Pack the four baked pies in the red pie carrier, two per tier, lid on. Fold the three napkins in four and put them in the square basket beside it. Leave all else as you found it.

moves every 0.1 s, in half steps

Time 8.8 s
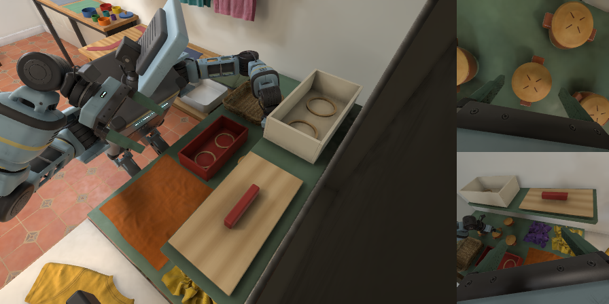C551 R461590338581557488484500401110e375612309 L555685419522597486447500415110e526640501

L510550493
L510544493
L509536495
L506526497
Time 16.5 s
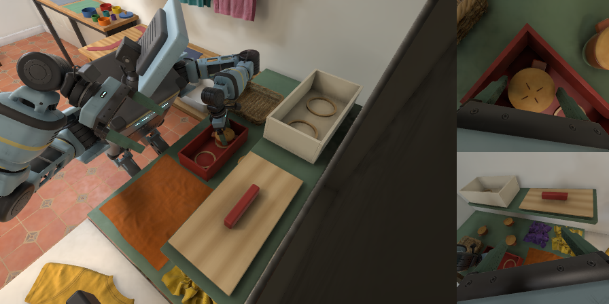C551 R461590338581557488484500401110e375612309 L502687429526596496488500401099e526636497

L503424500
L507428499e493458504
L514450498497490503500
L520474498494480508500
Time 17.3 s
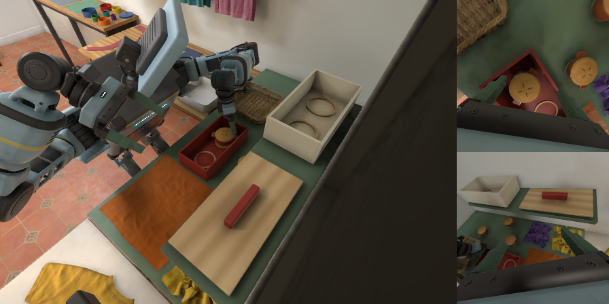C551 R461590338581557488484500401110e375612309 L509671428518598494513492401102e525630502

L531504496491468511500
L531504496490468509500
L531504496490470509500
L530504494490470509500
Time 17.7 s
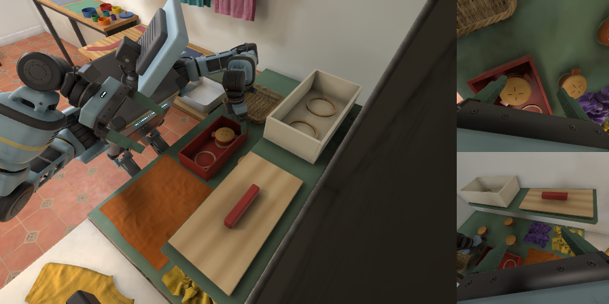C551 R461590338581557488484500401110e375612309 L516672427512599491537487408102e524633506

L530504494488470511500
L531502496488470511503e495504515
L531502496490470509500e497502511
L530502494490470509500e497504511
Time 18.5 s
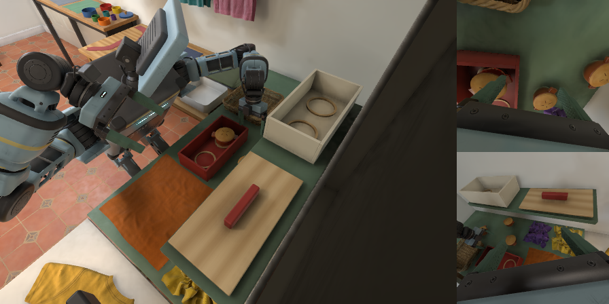C551 R461590338581557488484500401110e375612309 L529673424503598479576484437105e523636511

L533502494490470509500
L531504496490470509500
L531504496488470511500
L533502494488468511503
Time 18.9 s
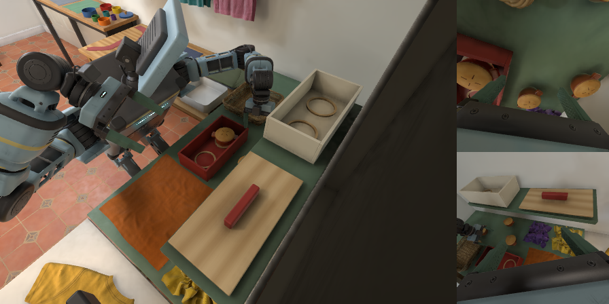C551 R461590338581557488484500401110e375612309 L536674423501596471589486457105e523638513

L531502493491468511500
L531504493491470511500
L530506491490470509500
L531508493490470509500
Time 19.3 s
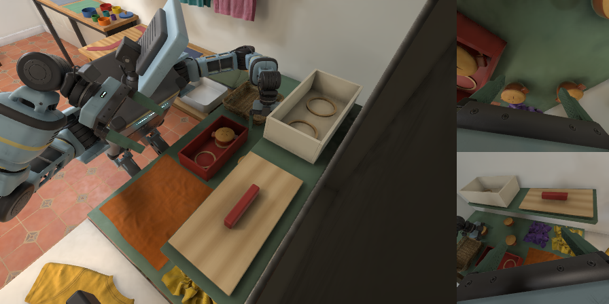C551 R461590338581557488484500401110e375612309 L543675421501594465598492481108e523640514

L534510490490472509500
L537516487488476508500e500502500
L545528481488482505500
L552538474488488505500
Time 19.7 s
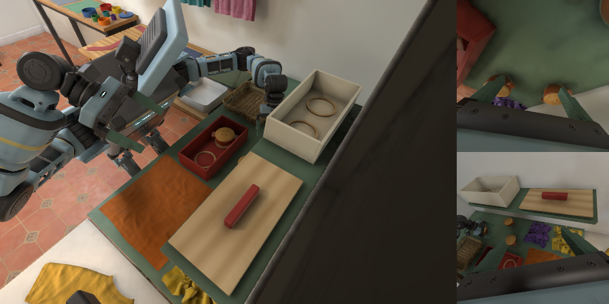C551 R461589338581557487484500401110e375612309 L552678418502590457600497499108e523641513

L555544468488492505500
L555540466489492502500
L552530466492494500500
L552518466
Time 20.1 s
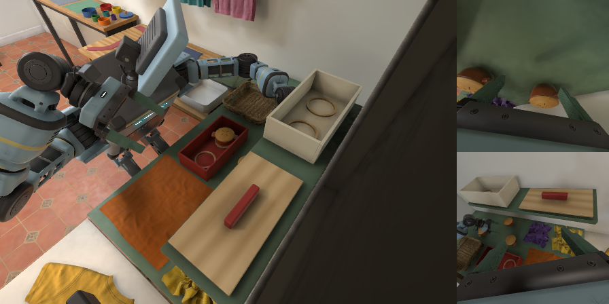C551 R461590338581557487484500401110e375612309 L564687411502587451600500505108e525646506

L553510463
L551506464500500500500
L542504472
L531504480
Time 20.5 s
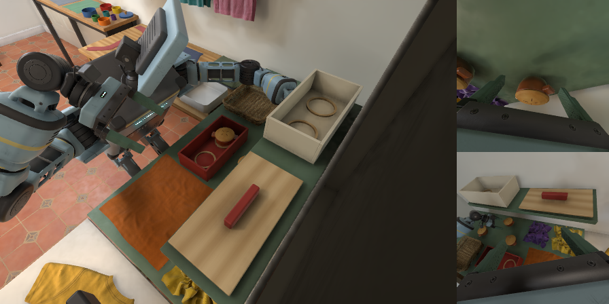C551 R461590338581557487484500401110e375612309 L574689403502587451600501505108e527647493

L515502489
L504500496
hold
hold
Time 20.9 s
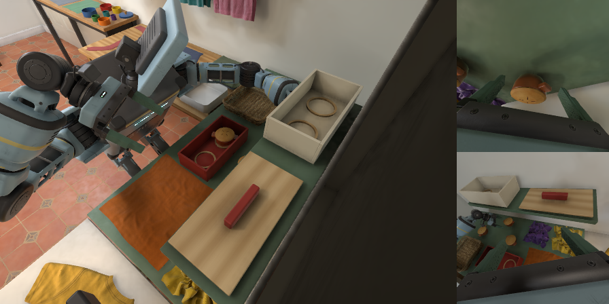C551 R461590338581557488484500401110e375612309 L576689402502587450600500505108e528647490

L500502489
L503506473
L502510455
L502512446499500499500
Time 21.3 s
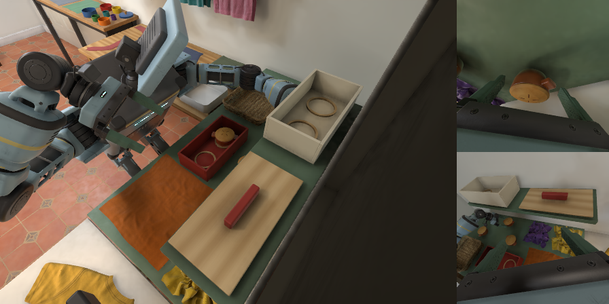C551 R461590338581557487484500401110e375612309 L577690395502587450600500505108e528648484

L502516446
L502518455
L503516468
L502512479
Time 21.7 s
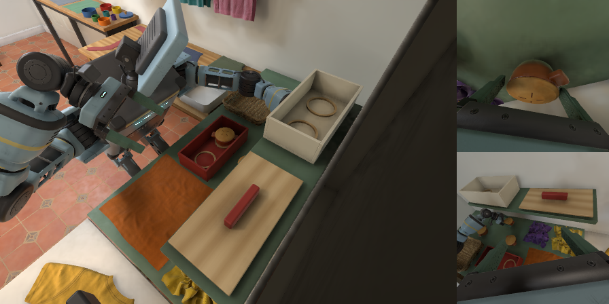C551 R461590338581557487484500401110e375612309 L577694386503587450600500505108e527649474

L502506490
L500502497
hold
hold
L500500500500500500497
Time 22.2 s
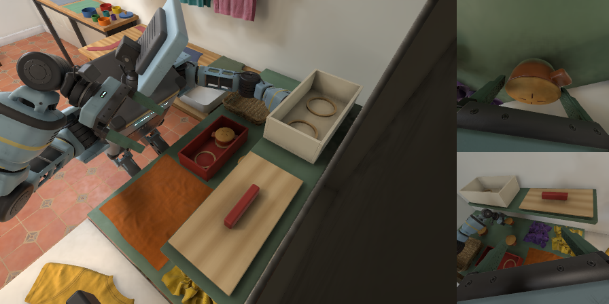C551 R461590338581557488484500401110e375612309 L577695385503586450600500505108e526649472

hold
L500500500500500500497
hold
L500500500500500500497
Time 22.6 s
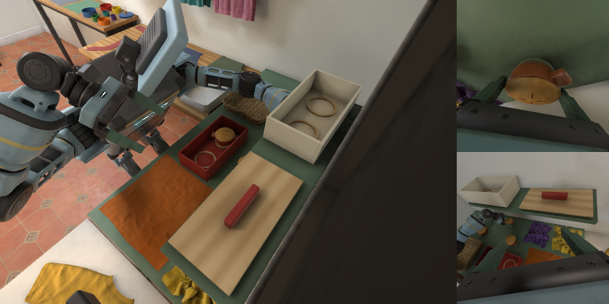C551 R461590338581557488484500401110e375612309 L577695385503586450600500505102e526649472

hold
L500500500500500500497
hold
L500498500500500500497
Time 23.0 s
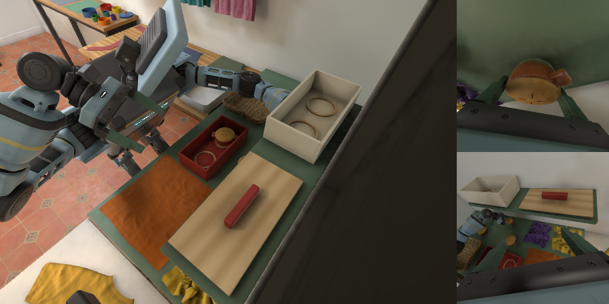C551 R461590338581557488484500401110e375612309 L577695385503586450600500505096e526649472

hold
L500500500500500500497
hold
L500500500500500500497
hold
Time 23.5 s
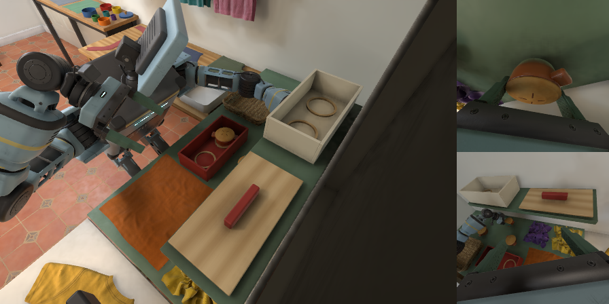C551 R461590338581557488484500401110e375612309 L577694385503586450600500505090e526649472

L500500500500500500497
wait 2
L500492503
L498482507501498501500
L485474522
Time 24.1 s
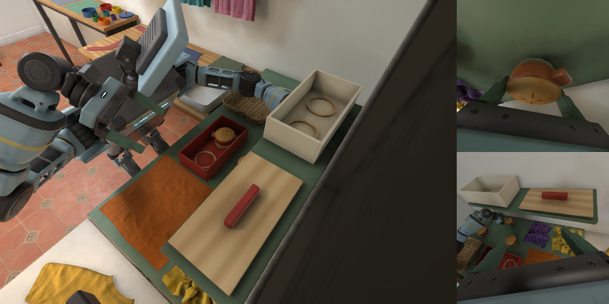C551 R461590338581557488484500401110e375612309 L577692386503587450600500506089e526649473

L470476538
L461482555e506492584
L456488559e500490589
L454490559e496492585
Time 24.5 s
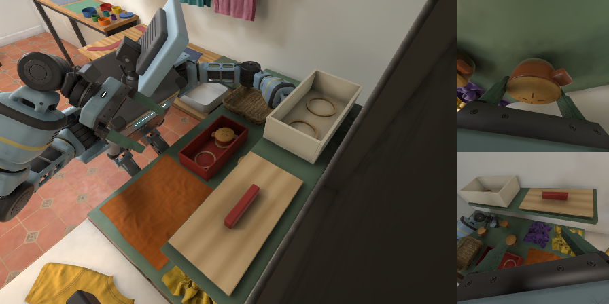C551 R461590338581557488485500401110e375612309 L568690398503587451600500506089e528647490

L449486557e491494582
L447478551e488492573
L444464543e486486564
L441450530e490480545
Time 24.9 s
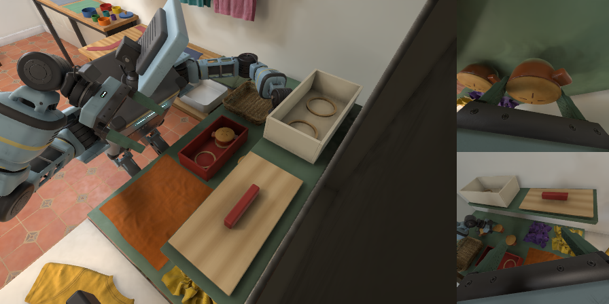C551 R461589338581557488485500401110e375612309 L557684409503587450600500506089e525645506

L440438517e492476529
L437438509e492476524
L437438506
L431450501500502500500
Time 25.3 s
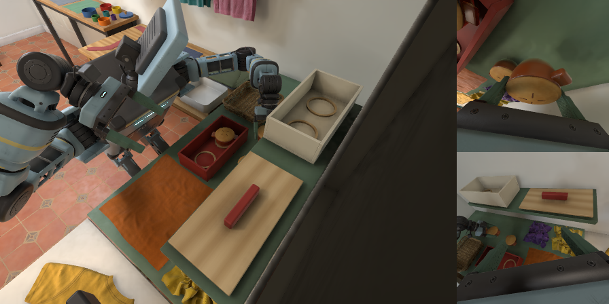C551 R461590338581557488484500401110e375612309 L543672411503587450600500506089e524640511

L422462495
L417478486500504500500
L416492482
L416498479499504501500
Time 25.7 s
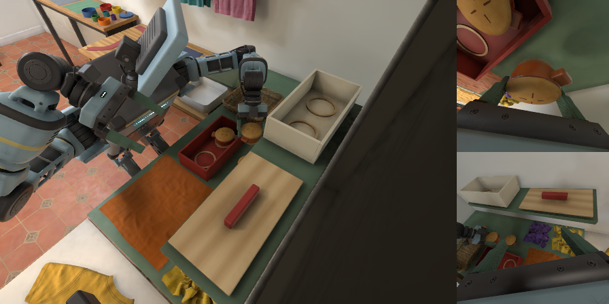C551 R461590338581557488484500401110e375612309 L525668408502587450600500504089e524638511

L416498479499504501500
L416500479500504500500e507486475
L416500479500504500500e509484468
L416500479501504501500e507484464
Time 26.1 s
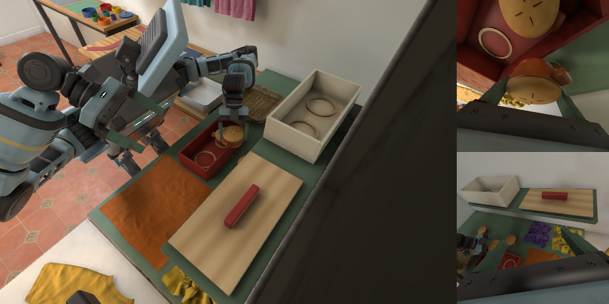C551 R461590338581557488484500401110e375612309 L506669404500587450600500501089e525636506

L417498481500504500500e507484461
L416498479500504500500e506482451
L415500481
L417506481500504500500
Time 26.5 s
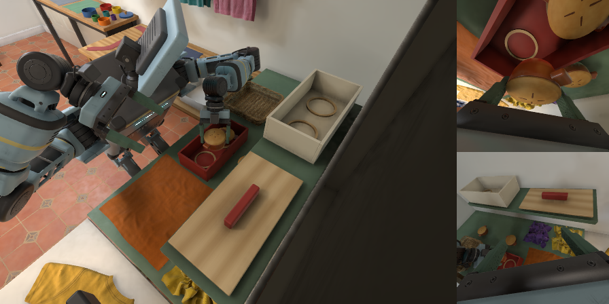C551 R461590338581557487484500401110e375612309 L488669399499587450600500499089e526632495

L424512482
L451524488
L478534496
L494534500
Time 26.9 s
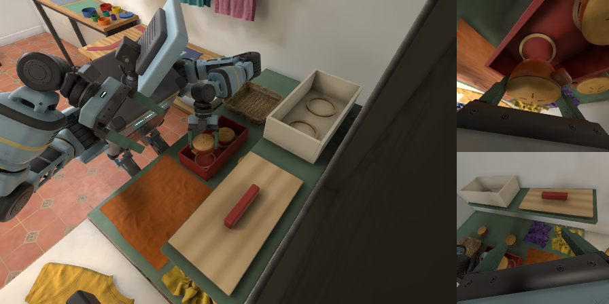C551 R461590338581557488484500401110e375612309 L478675397499587450600500498089e527633485

L500524500
L500512500
L499502501500502500500
Le499494501
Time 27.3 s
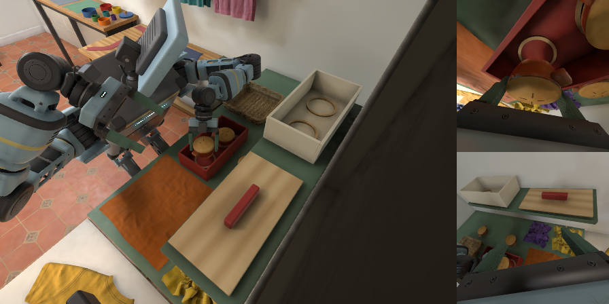C551 R461590338581557488484500401110e375612309 L478678397498587450600500497089e527635485

hold
hold
L500508500
L500520500
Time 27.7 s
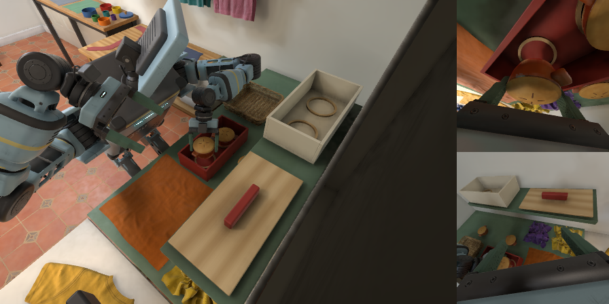C551 R461590338581557488484500401110e375612309 L478680397498587450600500497089e527635485

L499534501
L499544501
L499544501e501524499
L499536501e503518503
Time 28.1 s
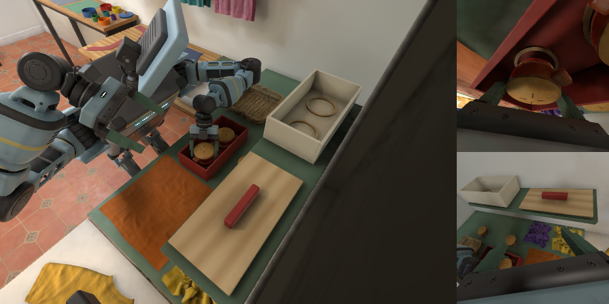C551 R461590338581557488484500401110e375612309 L478689397498587450600500497089e528640485

L499524501e501514501
L499516501e501510501
L500510500e500506500
L500506500e500502500
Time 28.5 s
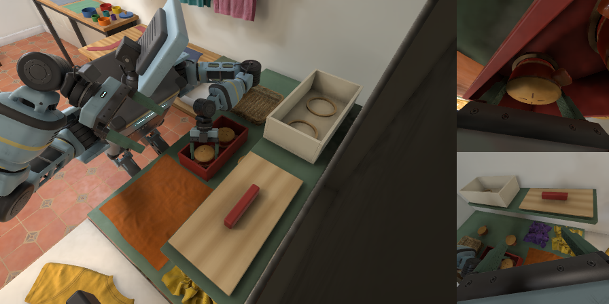C551 R461590338581557488484500401110e375612309 L478693397498587450600500497089e528643485

hold
hold
L500502500501500501511
hold
hold
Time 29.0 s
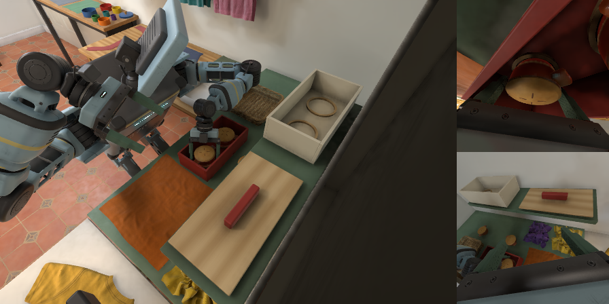C551 R461590338581557488484500401110e375612309 L478693397498587450600500497100e528643485

hold
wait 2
L500484503
L500464503
L499446501
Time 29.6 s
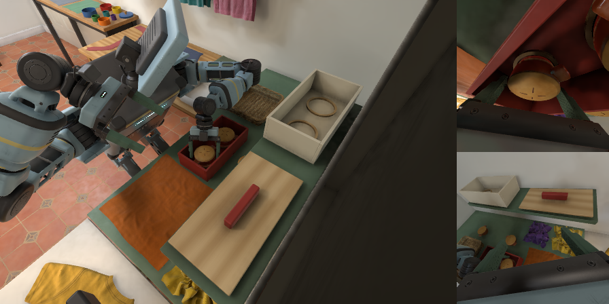C551 R461590338581557488484500401110e375612309 L478690398498587450600501497100e528641485

L500434500499500499500
Re500500500 L503426503e495454510
L508428506500502500497e492454515
L521438511507510499500
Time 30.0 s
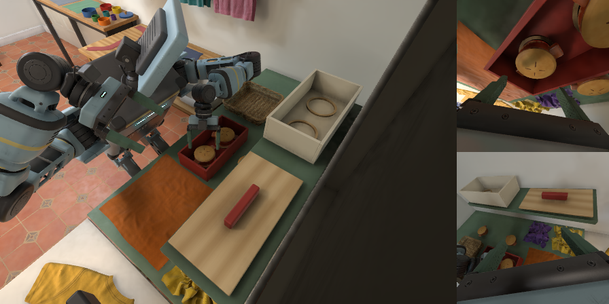C551 R461590338581557488484500401110e375612309 L479674398498586450600500496098e527632487

L530450516514518495497
L540456520519522494500
L549462523520524492497
L553466525520524492500
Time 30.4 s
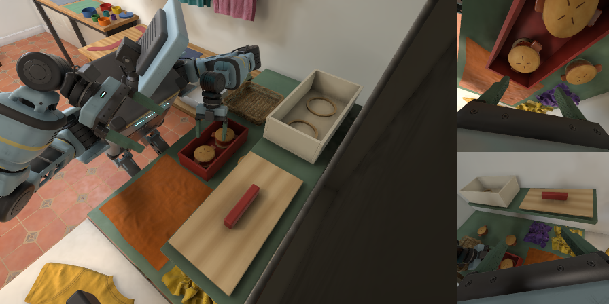C551 R461589338581557488484500401110e375612309 L487664402495592462598497481092e526627491

L553466525520524492497
L553464525522524491500
L553464525522524491497
L551464524520526492500e495478491
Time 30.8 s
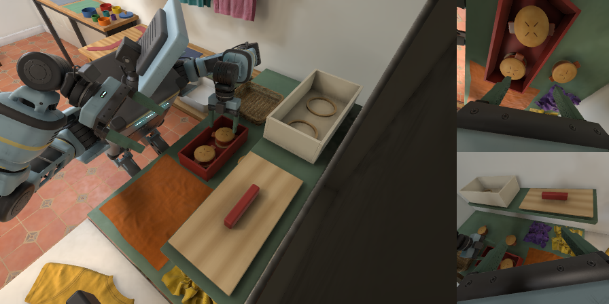C551 R461590338581557487484500401110e375612309 L499656408495597478593496462086e525624491

L553464525520526492497e495478491
L554466526522524491500e493476487
L551466524520522492497
L542472519516518494500
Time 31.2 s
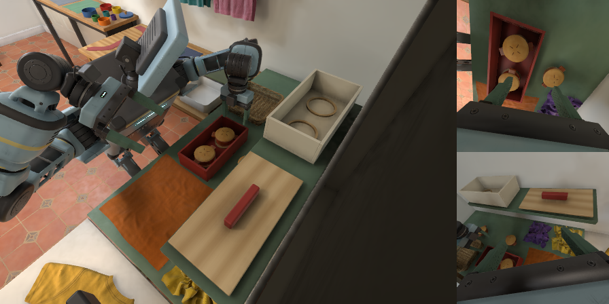C551 R461590338581557487484500401110e375612309 L511648413498600494584498445080e524619488

L531480513512514495497
L517490506507508496500
L506496503504502499497
L500500500500500500500
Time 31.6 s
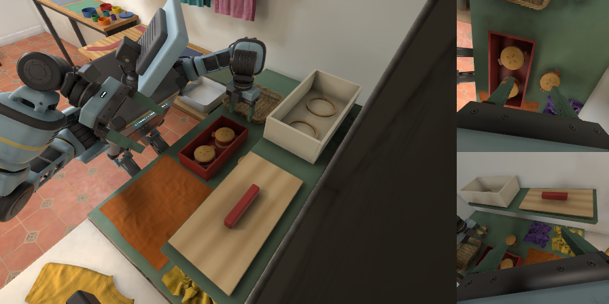C551 R461590338581557487484500401110e375612309 L515645415500600500580500440074e523618487

L500500500500500500497
L500500500
L499500499500500500497
hold
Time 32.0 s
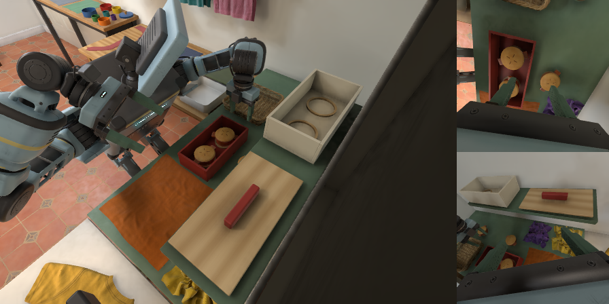C551 R461590338581557488484500401110e375612309 L515645415500600500580500440068e523618487

L500500500500500500497
hold
R500502500 L500496500500500500497
Re496496498 L500490500e504504496
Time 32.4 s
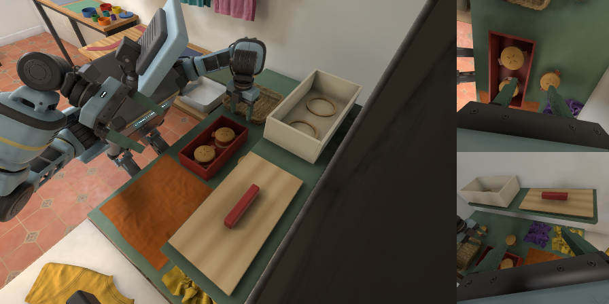C551 R461590338581557488484500401110e375612309 L515645415500600500580500440062e523618487

L500484500499500499497e505504493
Re492492497 L500482500e502498496
Re492492497 L499480501500500500497e502492496
Re489488497 L500474500e499486496
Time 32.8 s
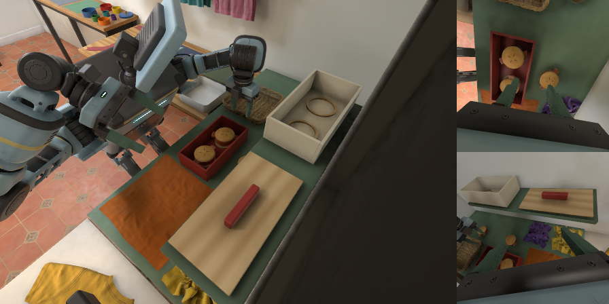C551 R461590338581557487485500401110e373610308 L515641415500600499580499440056e524617485

R501502499e489488497 L500470500500500500497e499482496
Re487486495 L500468500e499478496
Re485484495 L500466500500500500497e499474496
Re483482496 L500462500e496472496
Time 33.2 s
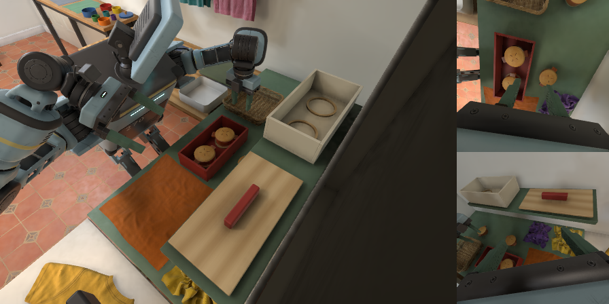C551 R461590338581557487484500401110e370607307 L515633415500600499580499440050e523612484

Re483482496 L500460500e496468496
Re482480498 L500458500e496462498
Re480476499 L500456500e493456501
Re483480499 L501456501e493458501
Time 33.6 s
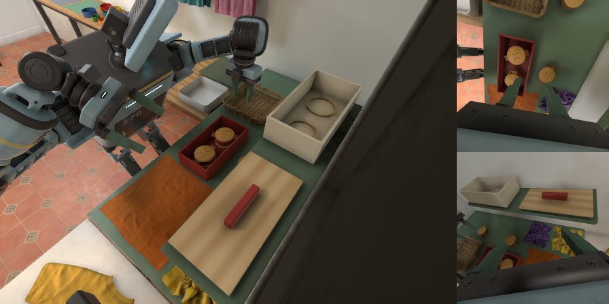C551 R461590338581557487484500401110e366602307 L515625415500600499580499440050e522604484

Re486482499 L500456500e493460498
Re486480499 L500454500e493460498
Re482476501 L500454500e493458498
R500502500e477472502 L500454500e491454502
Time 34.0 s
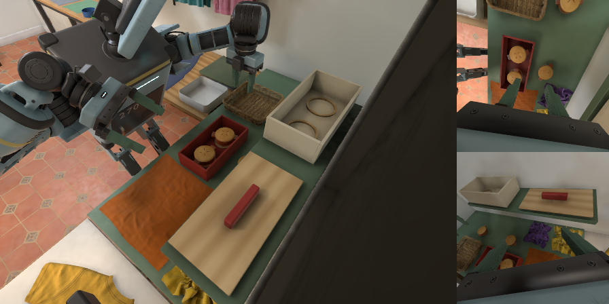C551 R461590338581557487485500401110e363598307 L515613415500600499580499440050e521595484

Re479470503 L499458501e491454502
Re477470505 L500460500e490456504
R500500500e480470505 L500462500e489460502
Re480468508 L500466500e489460502
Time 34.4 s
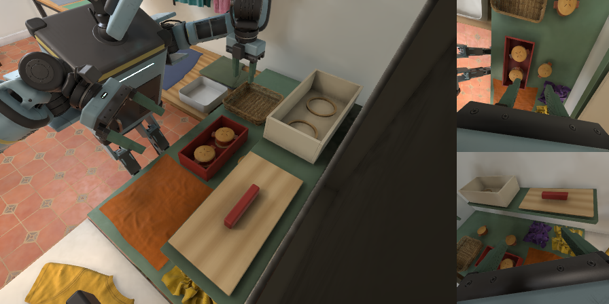C551 R461590338581557487484500401110e358592308 L515605415500600499580499440050e518585484

R500498500e478466509 L500466500499500499500e487460504
Re483472508 L500472500e487466504
Re487476507 L500474500e489472502
R500502500e490482507 L500482500e490480498
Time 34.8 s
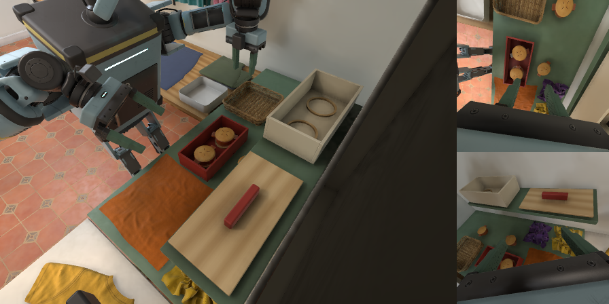C551 R461590338581557488485500401110e354585309 L515598415501600499580499440050e516578485

R500496500e491484505 L501482499e490482498
Re491484505 L501484499500500500500e492482500
R499500499 L500496500e496492498
L500494500
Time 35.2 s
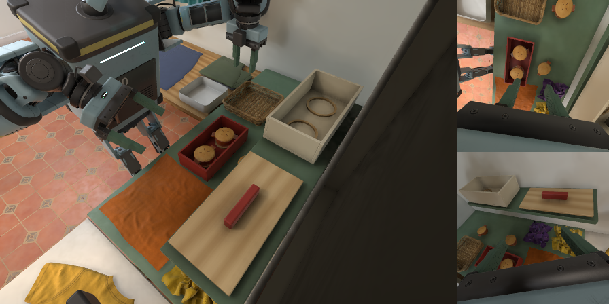C551 R461590338581557488485500401110e352582311 L515596415500600499580499440050e514575485

L501498499500500500500
hold
hold
hold
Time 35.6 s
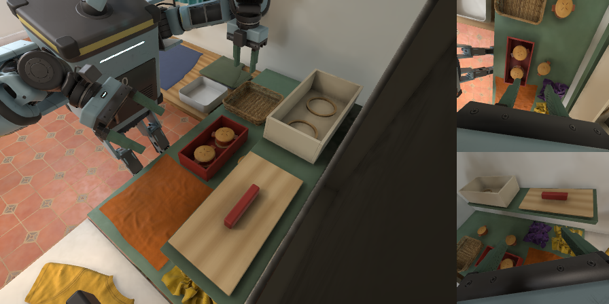C551 R461590338581557488485500401110e352582311 L515596415500600500580500440050e514575485

hold
B502500501
B512500508
B527501518
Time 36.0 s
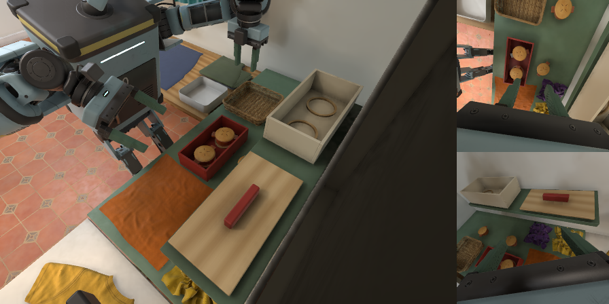C551 R464589338581557489486500401110e355582309 L517595416501600499581499441050e515575484

B541501526
B547501529
B543501526
L497496503 B530501518
